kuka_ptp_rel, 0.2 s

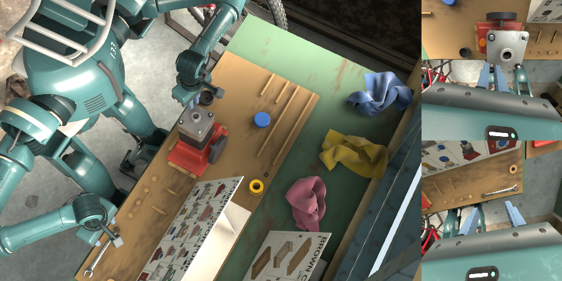R joints 91 86 -81 134 -82 97 -130, 302 -327 215, -1 1 -100, -3 -100 -1, 58. L joints 96 39 -81 127 102 -97 75, 325 111 241, -2 0 -100, -24 -97 0, 12. Torso joints 385. Base. Camera 750 -527 1696, -20 35 -91, 87 48 -1

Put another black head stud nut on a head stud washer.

L: PTP_REL {A1 -0.53, A2 -0.13, A3 -0.51, A4 0.00, A5 -0.66, A6 0.21, A7 -0.02}
L: GRIP(0.3)
